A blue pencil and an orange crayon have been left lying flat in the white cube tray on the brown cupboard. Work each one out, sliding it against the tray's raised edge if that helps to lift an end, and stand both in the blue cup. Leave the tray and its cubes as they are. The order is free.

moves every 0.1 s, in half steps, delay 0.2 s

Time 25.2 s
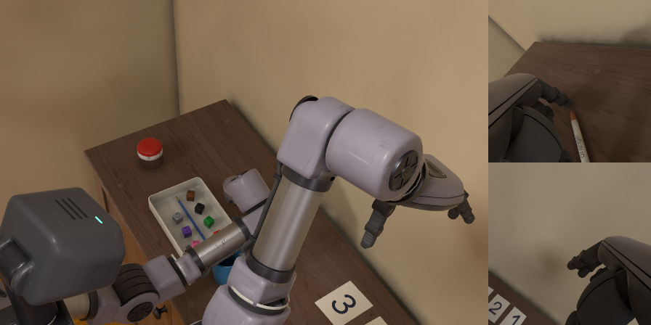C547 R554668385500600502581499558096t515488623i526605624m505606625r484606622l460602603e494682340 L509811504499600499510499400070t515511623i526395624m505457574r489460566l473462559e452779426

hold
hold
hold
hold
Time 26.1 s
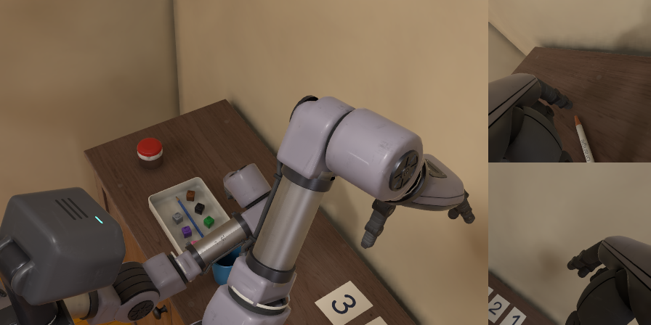C547 R554668385500600502581499558096t515488623i526605624m505606625r484606622l460602603e494682340 L509808504499600499506499400062t515505624i525399626m505457574r489460566l473462559e451779427

L501498507501538499500t500489487i499510492
L501496507500540497500t500490487i499510488
L501498507499540499500t500490491i500509487
L501496507500540500500t500490496i499509491
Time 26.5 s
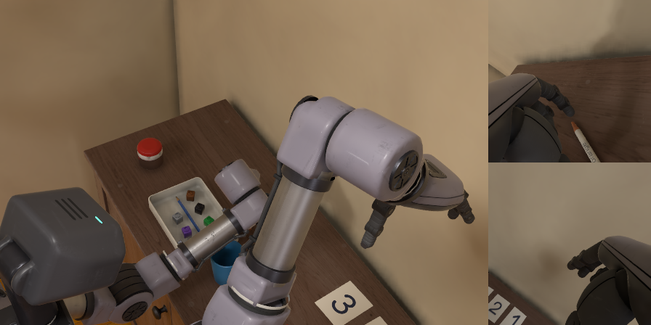C547 R554668385500600502581499558096t515488623i526605624m505606625r484606622l460602603e494682340 L509807505499600500481500402040t516490617i524414622m505457574r489460566l473462559e448782428

L501496507500540500500t500490499i499509496
L501498507500540500500t500490500i499510499
L500502508499540499500t500497500i499511500
L501504507499540499500t500497500i500505500
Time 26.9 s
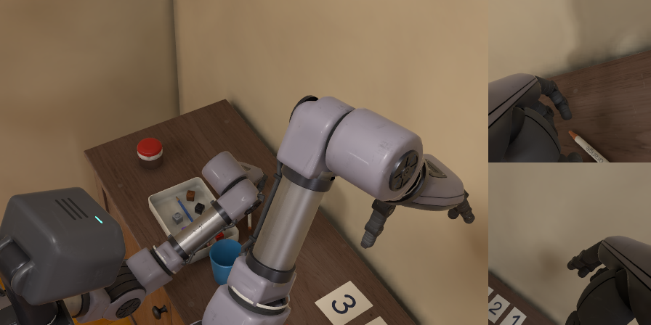C547 R554668385500600502581499558096t515488623i526605624m505606625r484606622l460602603e494682340 L509806507499600500454499411021t516478608i523426610m505457574r489460566l473462559e444784431

L501504507501540499500i500502500
L501504507501540499500t500501499i500504498l500500499
L500504508499540499500t500504500i500502500l500500501
L500506508499540499500t500501500l500500501
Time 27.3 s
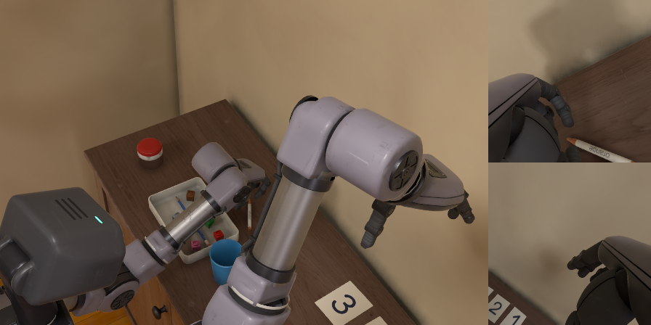C547 R554668385500600502581499558096t515488623i526605624m505606625r484606622l460602603e494683340 L510807508499600500430500428011t516472609i523435610m505457574r489460566l473462559e440783435

L501504510500540500500l500500501
L501506507500540500500t501492497i500506497m500500499r500500499l500500498
L503504508499540499500t500499500i500501500m500500501r500500501l500500499
L501504507499538499500t500498500i500501500
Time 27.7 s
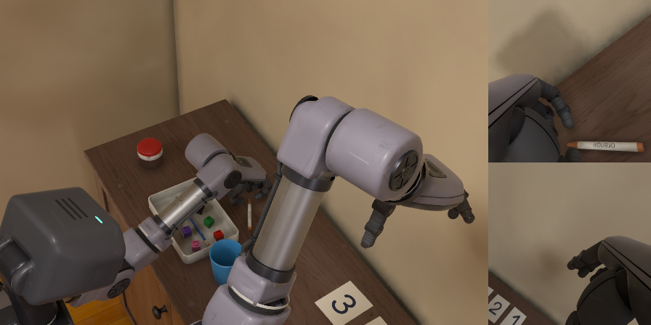C547 R554668385500600502581499558096t515488623i526605624m505606625r484606622l460602603e494683340 L510808510499600500413499451012t516474609i522437610m505457574r489460566l473462560e438780440

L501502507501534499500i500497502m500500501r500500501l500500501
L501502504501528499500
L500502503500518500500
Li500499500
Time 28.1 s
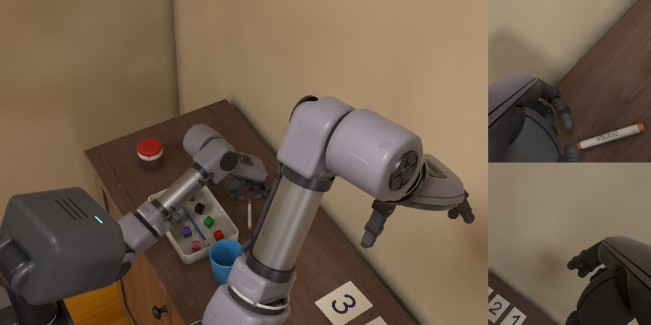C547 R554668385500600502581499558096t515488623i526605624m505606625r484606622l460602603e494683340 L510809511500600500403500476008t516470608i522439609m505457574r489460566l473462559e438774445

hold
hold
L500502500500500500500
hold
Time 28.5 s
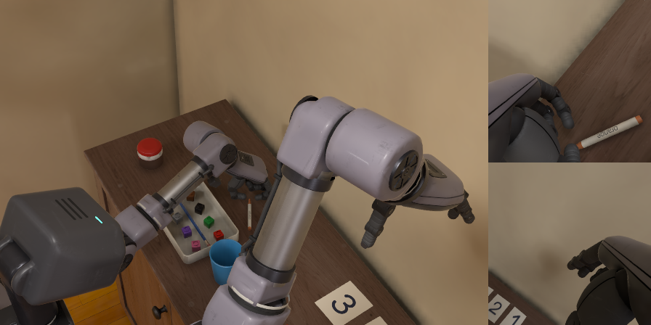C547 R554668385500600502581499558096t515488623i526605624m505606625r484606622l460602603e494683340 L510809512500600500401500484008t516470608i522437610m505457574r489460566l473462560e439771446

hold
L500502500
L501506499500502500500
L501508499
L501508499
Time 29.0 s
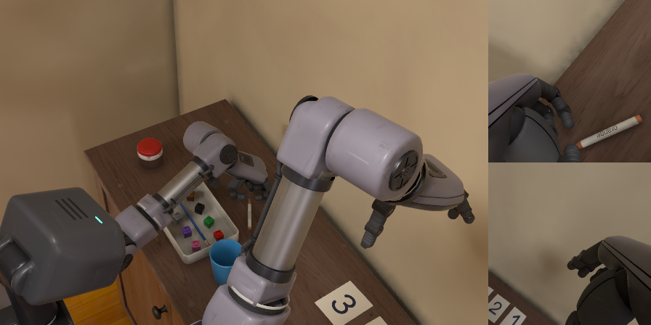C547 R554668385500600502581499558096t515488623i526605624m505606625r484606622l460602603e494682340 L510809512500600500401500484008t516470608i522437610m505457574r489460566l473462560e439771446

L501508501
L500510500
L500508500
L500510500
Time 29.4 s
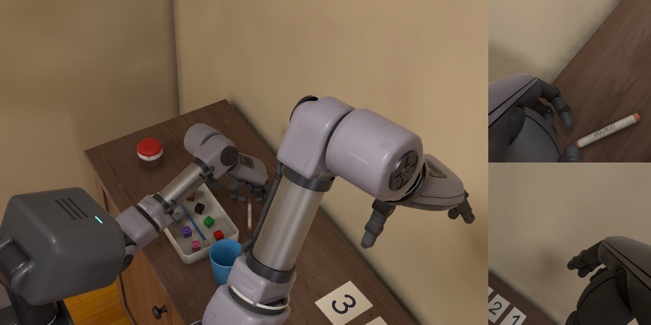C547 R554668385500600502581499558096t515488623i526605624m505606625r484606622l460602603e494683340 L511811512500600500401500485008t516470608i522437610m505457574r489460566l473462560e439771446

L500512500
L500512500
L500512500
L500510500
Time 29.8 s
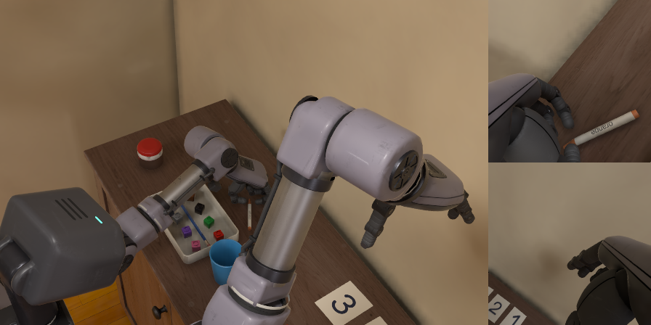C547 R554668385500600502581499558096t515488623i526605624m505606625r484606622l460602603e494683340 L511813512500600500401500485008t516470608i522437610m505457574r489460566l473462560e439771446

L500510500
L500512500
L500514500
L499500499t499500501
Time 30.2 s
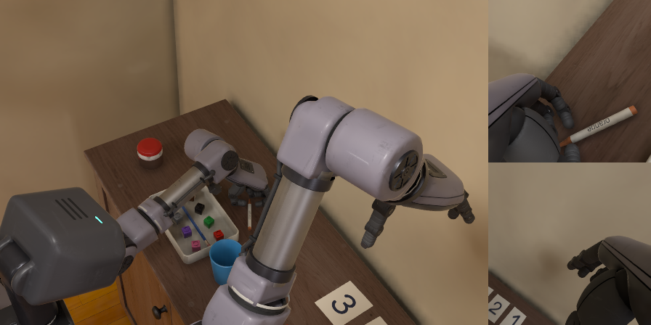C547 R554668385500600502581499558096t515488623i526605624m505606625r484606622l460602603e494683340 L511815512500600500401500485008t516470608i522437609m505457574r489460566l473462560e439772446

hold
Li500499501
hold
hold
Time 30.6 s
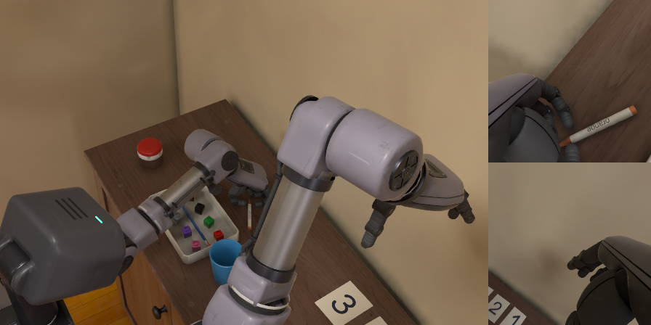C547 R554668385500600502581499558096t515488623i526605624m505606625r484606622l460602603e494683340 L511815512500600500401500485008t515470608i522437609m505457574r489460566l473462560e439772446

hold
Lt500497500i500503500
Lt500495500i499505500
hold
L500502500i499505500
Lt500498500i499505500
Lt500498500i500505500
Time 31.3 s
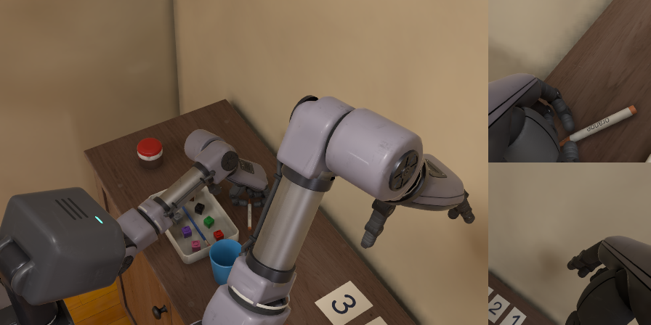C547 R554668385500600502581499558096t515488623i526605624m505606625r484606622l460602603e494683340 L511815512500600500401500485002t515466608i522441609m505457574r489460566l473462560e439772446

Lt500497500i500505500
Lt500500499i500501499
L499504499t501498498i500502498m500500497r500500498l500500498
Lt501497498i500502498r500500497
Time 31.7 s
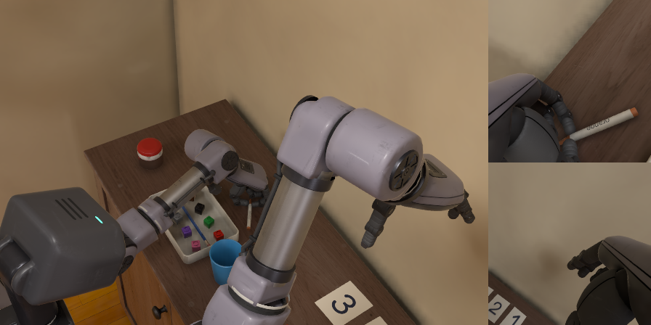C547 R554668385500600502581499558096t515488623i526605624m505606625r484606622l460602603e494683340 L511815512500600500401500485000t515464608i521446610m505457574r489460566l473462560e439771446

L500502500t501496499i500504499m500500497r500500497l500500497
Lm500500497r500500497
Lm500500497r500500497l500500498
Lm500500497r500500497l500500498
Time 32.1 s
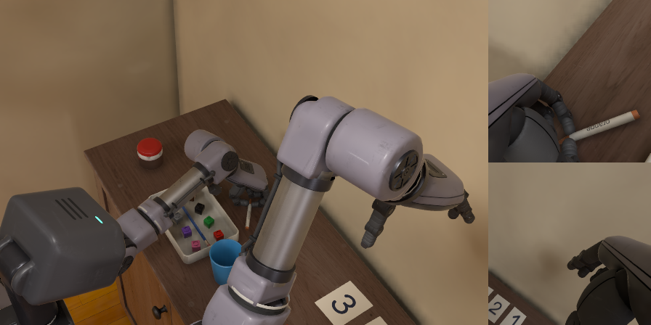C547 R554668385500600502581499558096t515488623i526605624m505606625r484606622l460602603e494683340 L511816512500600500401500485000t516464607i521447609m505457572r489460564l473462558e439772446

Lm500500497r500500497l500500498
Lm500500497r500499497l500500498
hold
L500500500m500499498l500499498
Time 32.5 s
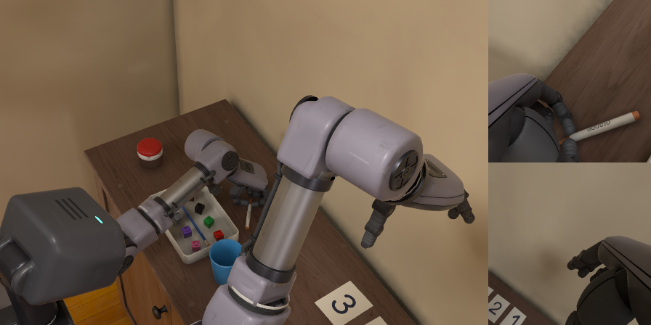C547 R554668385500600502581499558096t515488623i526605624m505606625r484606622l460602603e494683340 L511816512500600500401500485000t515464608i521447609m505456568r489460560l473462555e439771446

L500498500r500499499
L499494499
L500486500
L500474500
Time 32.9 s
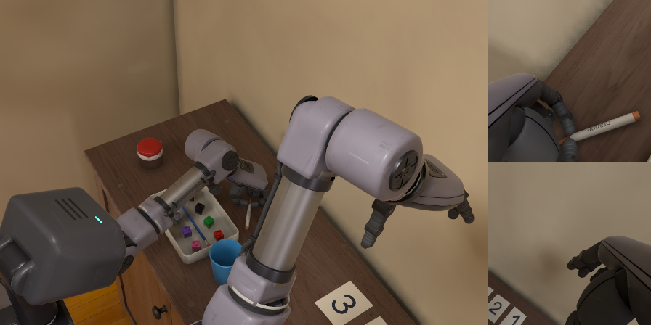C547 R554668385500600502581499558096t515488623i526605624m505606625r484606622l460602603e494683340 L511815512500600500401500485000t515464608i521447609m505456565r488458558l473462553e439771446

L500460500
L499448496503504497500
L497440492507510493500t501496499i500504498l500499499
L494438483511516489500
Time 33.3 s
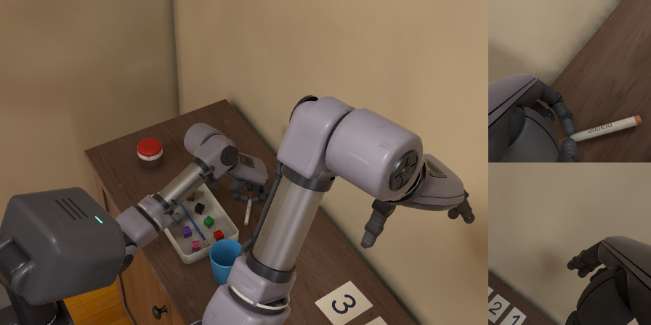C547 R554668385500600502581499558096t515488623i526605624m505606625r484606622l460602603e494682340 L511809511500600501401500485000t515464608i521447610m505455565r488458557l473462553e439771446

L493440476517522486500
L493442470521526485500
L493442467523528483500
L493440467521530482500
